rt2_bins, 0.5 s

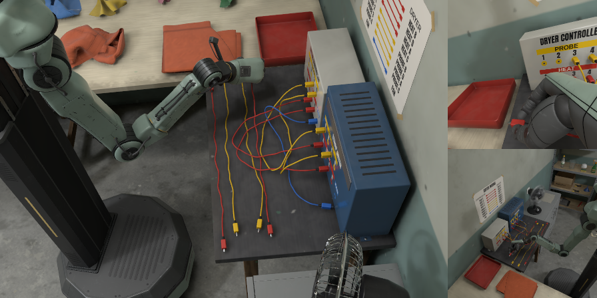R 524 420 88, -9 73 -67, 99 10 -3, 2, tips 20 41 148, 22 70 149, 8 54 75, -13 51 67. Base. Camera 713 -761 1222, -16 58 -80, 98 17 -7

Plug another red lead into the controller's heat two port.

0 148 116 157 129 126 53 255 129 135 125 129 121 126 128 128 128 128 128 128 128 128 128
